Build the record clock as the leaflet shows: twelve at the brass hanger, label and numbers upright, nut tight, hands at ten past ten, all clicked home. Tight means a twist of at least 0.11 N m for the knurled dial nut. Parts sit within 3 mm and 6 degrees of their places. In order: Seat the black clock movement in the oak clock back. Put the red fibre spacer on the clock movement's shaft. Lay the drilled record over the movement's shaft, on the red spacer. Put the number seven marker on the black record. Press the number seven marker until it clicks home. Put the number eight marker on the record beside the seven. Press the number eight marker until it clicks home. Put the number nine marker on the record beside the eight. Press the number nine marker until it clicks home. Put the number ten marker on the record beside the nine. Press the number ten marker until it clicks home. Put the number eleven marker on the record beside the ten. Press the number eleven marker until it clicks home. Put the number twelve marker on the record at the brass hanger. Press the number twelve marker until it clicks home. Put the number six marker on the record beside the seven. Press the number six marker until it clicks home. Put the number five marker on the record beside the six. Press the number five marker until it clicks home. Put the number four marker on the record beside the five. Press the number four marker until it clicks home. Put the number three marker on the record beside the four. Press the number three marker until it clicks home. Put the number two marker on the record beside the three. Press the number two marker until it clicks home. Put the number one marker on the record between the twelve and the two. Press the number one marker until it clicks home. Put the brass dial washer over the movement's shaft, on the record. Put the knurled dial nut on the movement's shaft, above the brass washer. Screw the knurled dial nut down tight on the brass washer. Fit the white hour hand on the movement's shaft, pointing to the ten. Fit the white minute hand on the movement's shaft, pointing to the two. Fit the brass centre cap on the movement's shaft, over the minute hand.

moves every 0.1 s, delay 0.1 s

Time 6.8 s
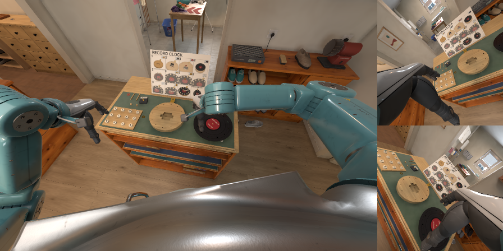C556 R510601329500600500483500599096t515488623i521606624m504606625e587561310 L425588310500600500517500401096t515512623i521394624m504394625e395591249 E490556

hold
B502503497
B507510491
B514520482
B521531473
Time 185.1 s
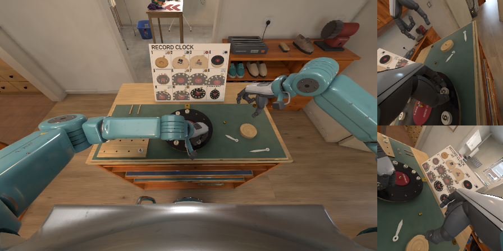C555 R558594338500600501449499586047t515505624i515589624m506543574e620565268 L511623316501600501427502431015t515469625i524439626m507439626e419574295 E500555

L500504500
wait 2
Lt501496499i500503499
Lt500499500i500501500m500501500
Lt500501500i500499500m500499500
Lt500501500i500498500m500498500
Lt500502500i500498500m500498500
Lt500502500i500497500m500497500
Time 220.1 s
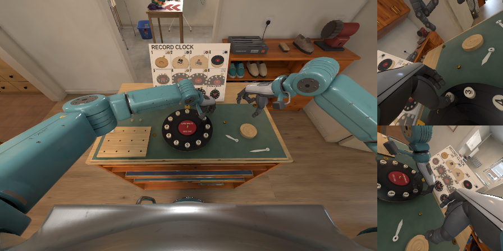C555 R558594338500600501449499586047t515505624i515589624m506543574e620565268 L522620353504600505424506436030t515476625i524431625m506430625e437564303 E500555

L503510504502500497500
L501511501
L500513500
L499513501500500500500t500498500
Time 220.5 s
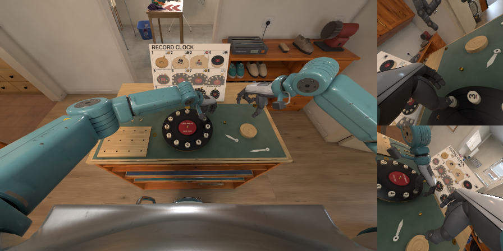C555 R558593338500600501449499586047t515505624i515589624m506543574e621566269 L524621355508599507424510436032t515478625i524431625m506430625e438566303 E500555

Lt501497500
hold
Lt501496500
L499508500t501503500i499493500m500494500
L499500500t501507500i499490500m500491500
L493491500t501509500i500492500m500493500
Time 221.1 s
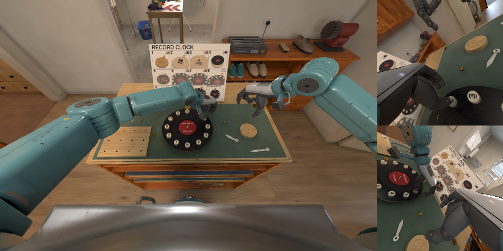C555 R558594338500600501449499586047t515505624i515589624m506543574e620566269 L524621355507600506424509436033t515477624i524430625m506429625e438566303 E500555

L480482497501501499500t501509500e475489502
L465481494500501500500t500503500
L454488492499501501500t499500500
L448496492499502501500
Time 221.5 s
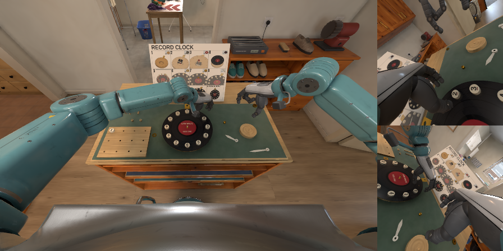C555 R558594338500600501449499586047t515505624i515589624m506543574e620566268 L516616353507599507423510437049t516486624i524422625m506422625e429563303 E500555

L445499492499502501500
L444500491498502501500
L445500490498502501500
L445500491499502501500e458489480
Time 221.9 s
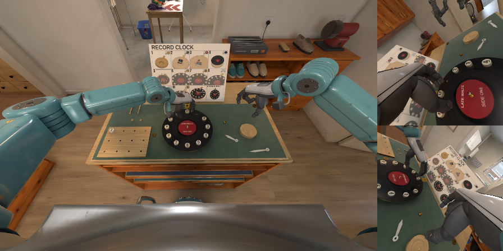C555 R558594338500600501449499586047t515505624i515589624m506543574e620566268 L493615350506600506422508438048t515485624i524422625m506422625e408561297 E500555

L445500491499502502500
L445500491498502502500
L446501491498502501500
L446501491499502501500
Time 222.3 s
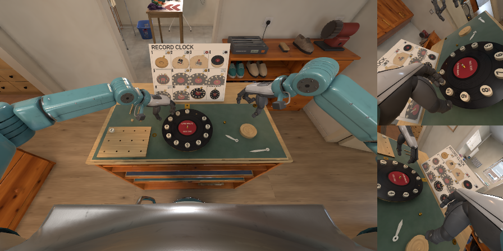C555 R558594338500600501449499586047t515505624i515589624m506543574e620565268 L470614346504600504420506441048t515485624i524422625m506422625e391557287 E500555

L445500491499502501500
L445500492498502501500
L445500492498502502500
L446500491
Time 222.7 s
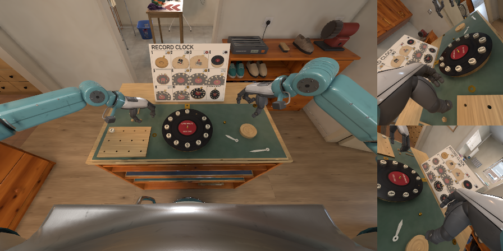C555 R558594338500600501449499586047t515505624i515589624m506543574e620565268 L447615342504600503418504443048t515485624i524422625m506422625e379553275 E500555

L446500491499502502500e484489476
L445501491
L445502492499502501500
L449506492499502501500
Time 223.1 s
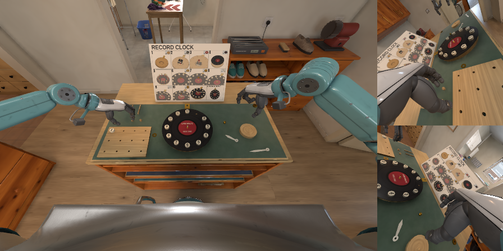C555 R558594338500600501449499586047t515505624i515589624m506543574e620565268 L424615338501600502417502445048t515485624i524422625m506422625e372550264 E500555

L457511493
L470515495499501501500
L485516497
L495512500
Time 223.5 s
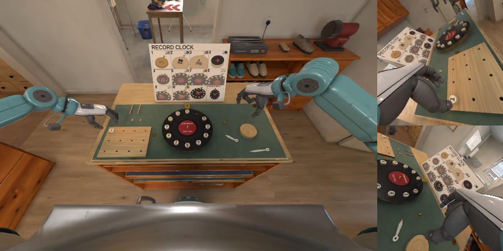C555 R558594338500600501449499586047t515505624i515589624m506543574e620566268 L406619335501600500415501447048t515485624i524422625m506422625e370550258 E500555

L499506500500500501500
hold
hold
hold
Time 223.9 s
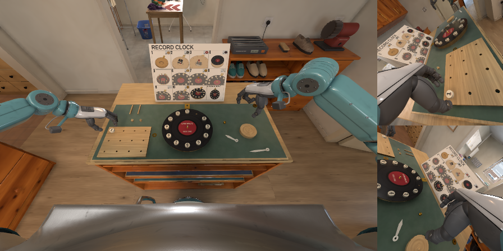C555 R558594338500600501449499586047t515505624i515589624m506543574e620565268 L404622335500600500415500447048t515485624i524422625m506422625e370551258 E500555

hold
L501508501t500495500i500505500m500505500
L502516501
L501519500t500495500i500505500m500505500
L500515500t500496500i500505500m500505500
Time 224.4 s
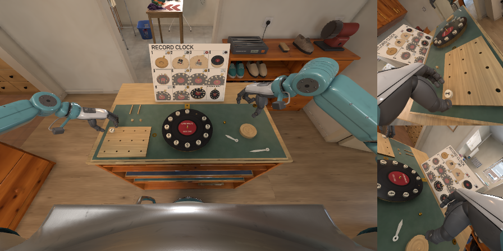C555 R558594338500600501449499586047t515505624i515589624m506543574e620565268 L405625335500600500415500447041t515482624i524425625m506426625e371552259 E500555

L500509500t500496500i500505500m500505500
Lt500496500i500505500m500505500
Lt500496500i500505500m500505500
Lt500496500i500505500m500505500
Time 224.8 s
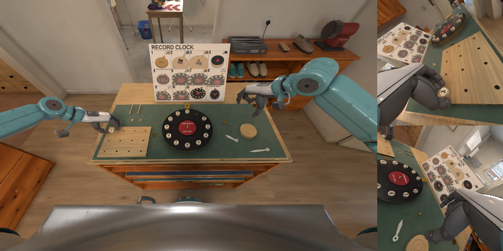C555 R558594338500600501449499586047t515505624i515589624m506543574e620566268 L405629335500600500415500447031t515478624i524431625m506432625e371554260 E500555

Lt500495500i500505500m500505500
Lt500495500i500505500m500505500
Lt500495500i500506500m500505500
Lt500495500i500506500m500505500
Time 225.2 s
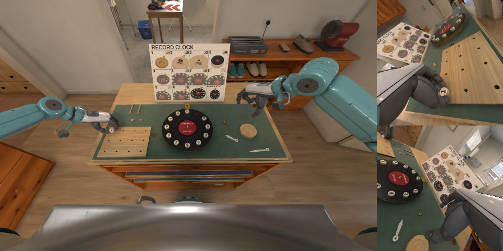C555 R558594338500600501449499586047t515505624i515589624m506543574e620565268 L405629335500600500415500447020t515473625i524438626m506438625e371554260 E500555

Lt500497500i500506500m500502500
Lt500496499i499502499m500501499
L500501500t500494498m500502498
hold
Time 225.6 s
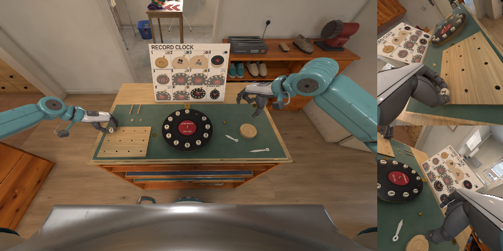C555 R558594338500600501449499586047t515505624i515589624m506543574e620565268 L405629335500600500415500447015t515471625i525441626m506440626e371554260 E500555

L500500500t501496499m500501499
L500494500
L500488500
L500481500
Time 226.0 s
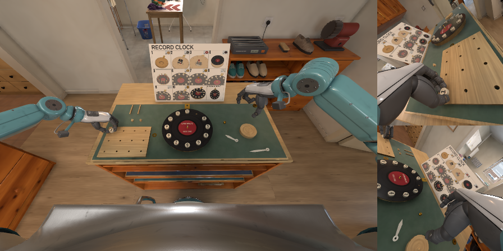C555 R558594338500600501449500586047t515505624i515589624m506543574e620565268 L405628335500600500415500447015t515470624i524440626m506440625e371554260 E500555

L504477501
L518476504e499490503
L534479508500499500500e503494511
L546486511500498500500e507499517
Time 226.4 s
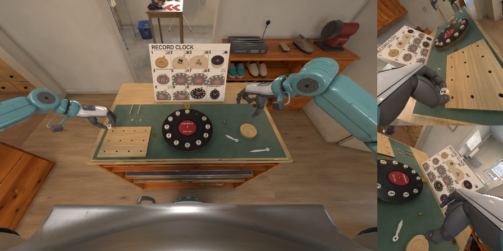C555 R558594338500600501449499586047t515505624i515589624m506543574e620566268 L408620336500600500415500447015t515470624i524440626m506440625e370550259 E500555

L552494512500498499500e511503522
L554499512500498499500
L554500512500498500500
L554499512500497500500
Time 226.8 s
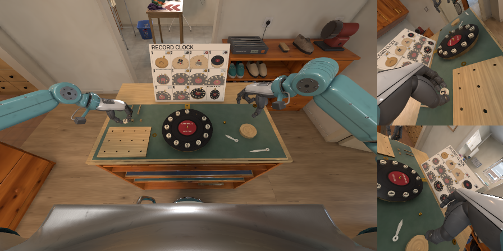C555 R558594338500600501449499586047t515505624i515589624m506543574e620566268 L428616340500600500417500444015t515470624i524440626m506440625e375551268 E500555

L554499512
L553499512500498500500
L553500512500497500500e528504530
L553500512e531503530
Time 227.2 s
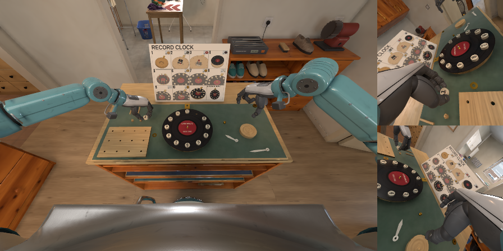C555 R558594338500600501449500586047t515505624i515589624m506543574e620566268 L451616346500600500419500442015t515470624i524440626m506440625e384554280 E500555

L553499513501498499500e533504528
L554500512501497500500t500496499i500503499m500502500
L554499512501497500500t500495499
L553499512500498500500
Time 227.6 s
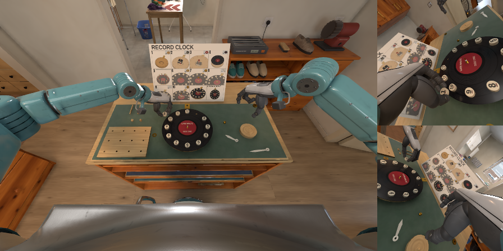C555 R558594338500600501449500586047t515505624i515589624m506543574e620565268 L474616351500600500421500439015t515470624i524440626m506440625e398555293 E500555

L553500512500498500500i499503499
L553501512501498500500
L551503512501498499500e547502514
L542507510501498499500
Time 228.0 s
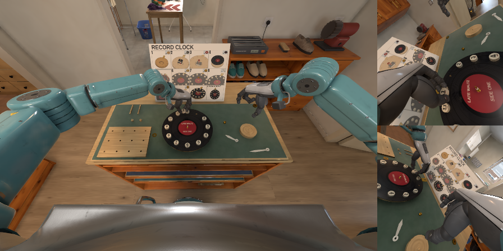C555 R558594338500600501449500586047t515505624i515589624m506543574e620565268 L496616356500600500423499436015t515470624i524441625m506440625e418558301 E500555

L531510507501498500500
L517511504
L507509502
L501506500
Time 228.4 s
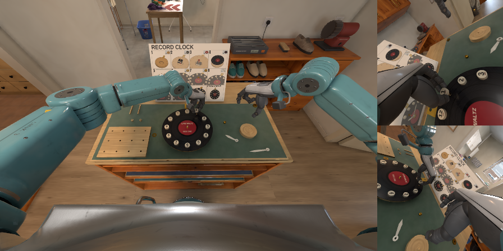C555 R558594338500600501449500586047t515505624i515589624m506543574e620565268 L510619359500600500425500434015t515470624i524441625m506440625e432559304 E500555

hold
hold
hold
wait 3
L500502500501499500500
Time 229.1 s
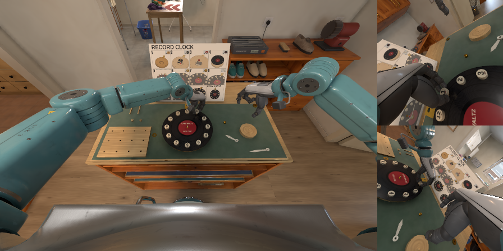C555 R558594338500600501449499586047t515505624i515589624m506543574e620565268 L510620359500600500425500434015t515470624i524441625m506440625e433560304 E500555

L501504500502498501500
L501506499502498501500
L500506499
L499506500
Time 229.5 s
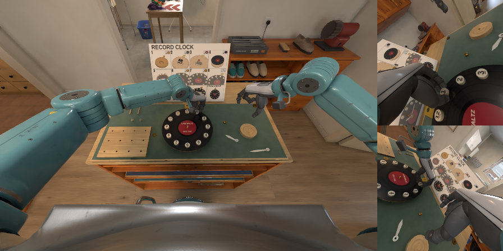C555 R558594338500600501449500586047t515505624i515589624m506543574e620565268 L511622359499600503426501433015t515470624i524441625m506440625e433561304 E500555

L499506501
L500504500
L500502500
hold
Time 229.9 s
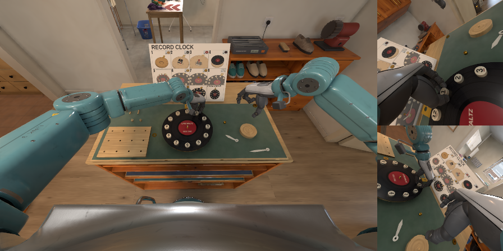C555 R558594338500600501449499586047t515505624i515589624m506543574e620565268 L511624359499600503426501433015t515470624i524441625m506440625e433562303 E500555

hold
Lt501498500i500501500
Lt500501500i500500501m500501500
Li500499500m500499500
Lt500502500i500498500m500498500
Lt500502500i500497499m500497500
Lt500503500i500497500m500497500
Lt500505500i500492500m500493500
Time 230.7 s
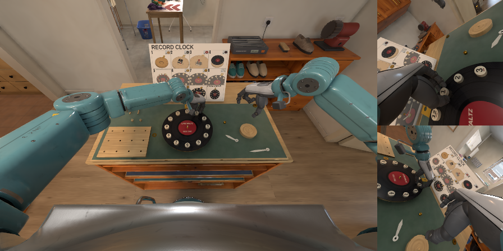C555 R558594338500600501449499586047t515505624i515589624m506543574e620565268 L511624359499600503426501433020t515473625i524438625m506437625e433562303 E500555

Lt500502500
hold
Li500499500m500498500
L500496500
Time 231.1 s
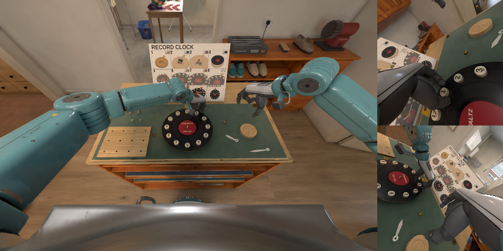C555 R558594338500600501449499586047t515505624i515589624m506543574e620565268 L511624359499600503426501433030t515476625i524431626m506431625e433562303 E500555

L500490500
L503488504501500498500
L507491510503500494500
L509498512504500493500
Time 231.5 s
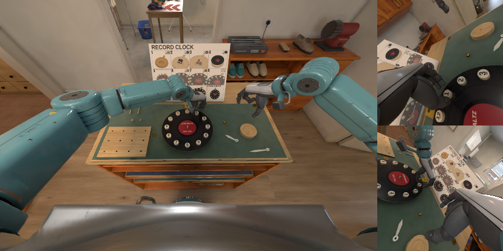C555 R558594338500600501449499586047t515505624i515589624m506543574e620565268 L511621360501600504426504433030t515476625i524431626m506431625e433561304 E500555

L506506509503500495500
L503509505
L501511501
L500513500t501499500
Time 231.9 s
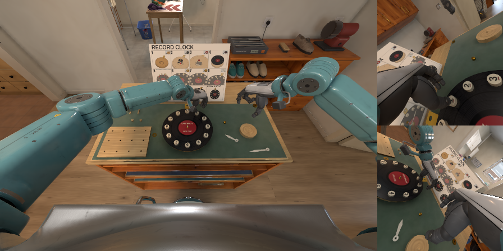C555 R558593338500600501449499586047t515505624i515589624m506543574e620565269 L514621364507599507426510433031t515477625i524431626m506430625e435563304 E500555

Lt501498500
Lt501497500
L499512500500500499500
Lt501496500
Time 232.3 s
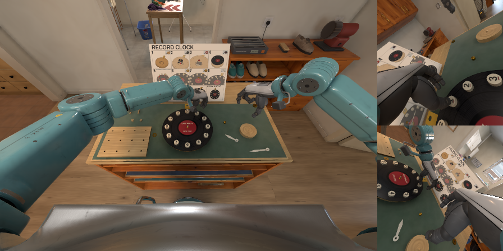C555 R558594338500600501449499586047t515505624i515589624m506543574e620566269 L514621364507600507426510433032t515478624i524431626m506430625e435563304 E500555

hold
L500508500
L500500500t501496500
L494491497501498500500t501496500e488493501
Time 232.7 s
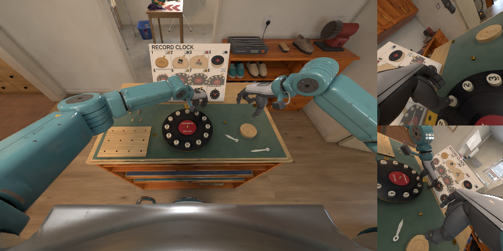C555 R558594338500600501449499586047t515505624i515589624m506543574e620565269 L514621364507600506426510433031t515477625i524431626m506430625e435563303 E500555

L484482491500494500500
L471481483499489500500t500501500
L461489476498485500500
L455496474498483501500
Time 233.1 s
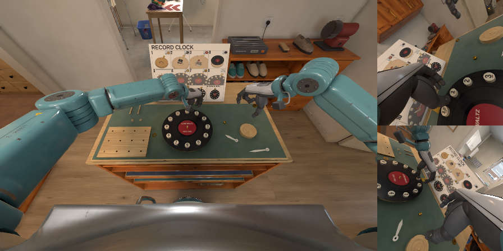C555 R558594338500600501449499586047t515505624i515589624m506543574e620566268 L505615359506600507434509425028t516474625i524431626m506430625e426560303 E500555

L453499473497482501500
L452500472497481501500t500501500
L452501472497481502500e463500481
L453501472497482502500e466498480
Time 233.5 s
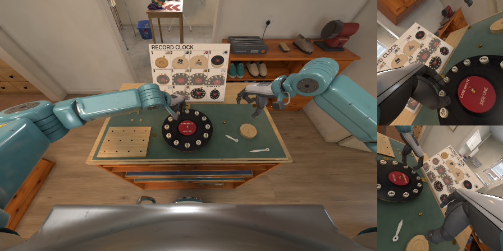C555 R558594338500600501449499586047t515505624i515589624m506543574e620566268 L485615347504600505457507410030t515475625i524431626m506430625e407563295 E500555

L453501473497482502500e467498478
L454501474497482502500e469498477
L457501475497483502500
L466501480497487501500
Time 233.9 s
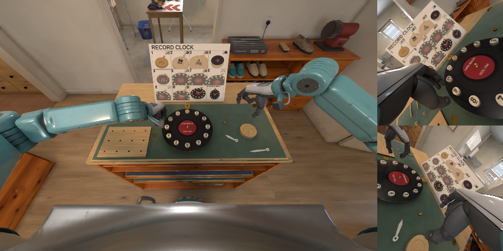C555 R558594338500600501449499586047t515505624i515589624m506543574e620566268 L466615336501600503481503402030t515476625i524431626m506430625e393562286 E500555

L476501486498491501500
L486501492498494501500
hold
hold
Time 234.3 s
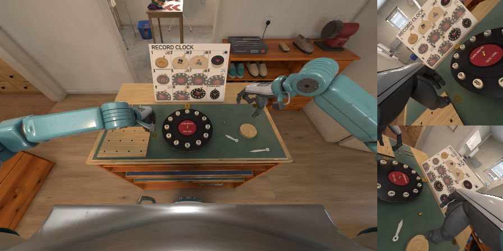C555 R558594338500600501449499586047t515505624i515589624m506543574e620566268 L457615331500600500493500400030t515476625i524431626m506430625e386561280 E500555

hold
Lt500501500i500498500m500501499
Lt499508501i498489502m499509494
Lt500521502i497476502m499522478
Lt500529500i493471499m499522464
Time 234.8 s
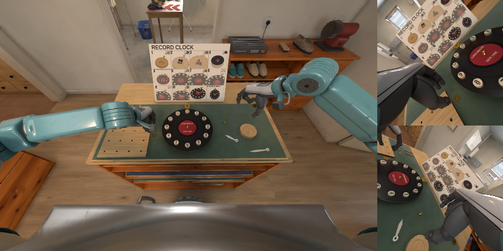C555 R558594338500600501449499586047t515505624i515589624m506543574e620566268 L457615331500600500493500400033t515478625i524427626m506434623e386561280 E500555

Lt501527497i493477496m499514460
Lm501505473
Lt500508498m501501488
Li499498499m501500496
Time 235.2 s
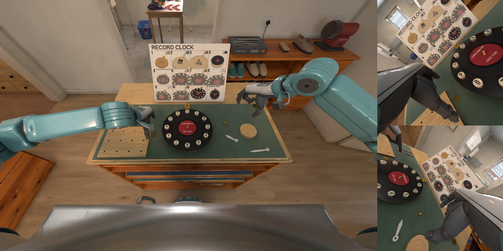C555 R558594338500600501449499586047t515505624i515589624m506543574e620566268 L457615331500600500493500400068t515509624i516396624m505456578e386561280 E500555

hold
L500501500t500490501i500505501
L499503500t500485501i500510501
L500506500t500486499i500511500
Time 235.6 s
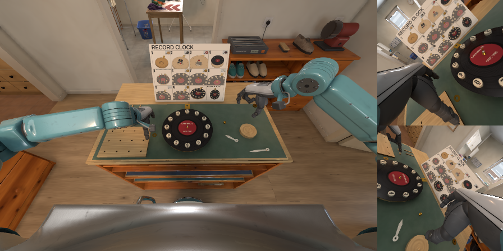C555 R558594338500600501449499586047t515505624i515589624m506543574e620566268 L457615331500600500493500400067t515510624i515399625m506456575e386561280 E500555

L500506500t500489493i500508498
L500506500t500488486i500508490
L500506500t500489485i500511483
L500507500t501490489i501510485
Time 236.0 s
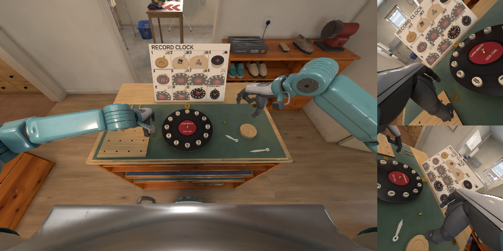C555 R558594338500600501449499586047t515505624i515589624m506543574e620566268 L457618331500600500493500400040t516490617i516413623m506456575e386562280 E500555

L500507500t501488495i501510492
L500506500t501492498i501510498
L500506500t500496499i500506499
L500506500t500501500i500505500
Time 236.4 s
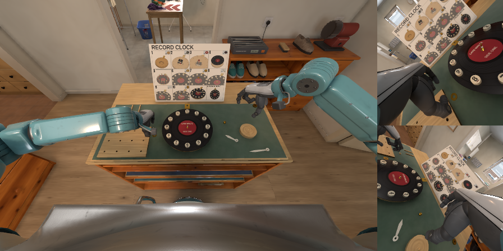C555 R558594338500600501449499586047t515505624i515589624m506543574e620566268 L457620331500600500493500400020t517477607i517428608m506456575e387564279 E500555

L500505500t500501500i500503500
L500503499t500499500
Lt500500499
L500501500t500498499i500503499m500500497
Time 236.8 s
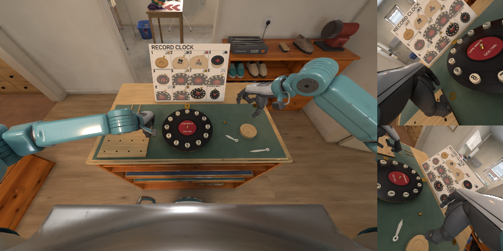C555 R558594338500600501449499586047t515505624i515589624m506543574e620566268 L457622331500600500493500400017t517476607i517432608m506456574e387565279 E500555

Lt501500500i500501500m499500500
L500500500t500498500i500502499m500500499
Li500498500m500500501
Lt500499500m500500501
hold
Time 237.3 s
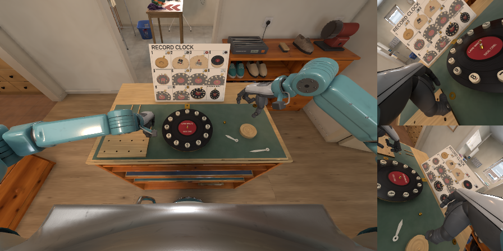C555 R558594338500600501449499586047t515505624i515589624m506543574e620566268 L457622330500600500493500400014t517474606i517434607m506457573e387565279 E500555

hold
L500508500
L500517500
L500523500e503507499
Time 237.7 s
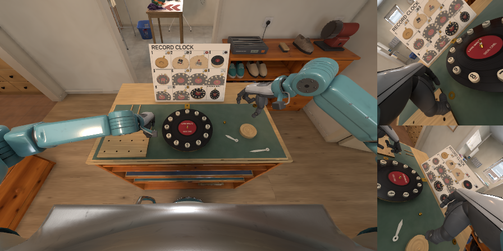C555 R558594338500600501449499586047t515505624i515589624m506543574e620566268 L457625330500600500493500400014t517474606i517432607m506457574e387565279 E500555

L500525500
L500521500
L500516500
L500511500
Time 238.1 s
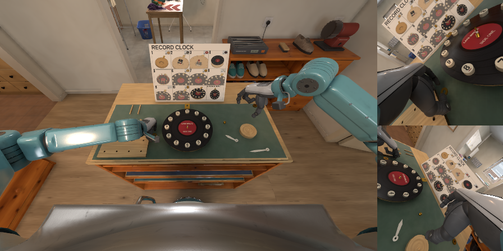C555 R558594338500600501449499586047t515505624i515589624m506543574e620566268 L457634331500600500493500400014t517474606i517432607m506457574e389569278 E500555

L500509500
L500505500
hold
hold
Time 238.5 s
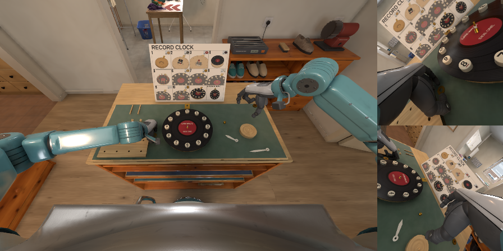C555 R558594338500600501449499586047t515505624i515589624m506543574e620566268 L457637331500600500493500400014t517474606i517432607m506457574e389570278 E500555

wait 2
Lt500495501i500504501
hold
Li500504500
Li501505500
Lt501498499i501505500
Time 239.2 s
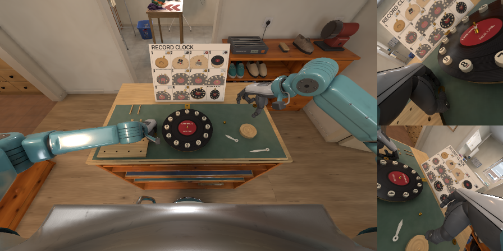C555 R558594338500600501449499586047t515505624i515589624m506543574e620566268 L457637331500600500493500400008t517470607i518435608m506457574e389570278 E500555

Li501505500
Lt500501499i500501499
Lt500498498i500503498m500500497
hold
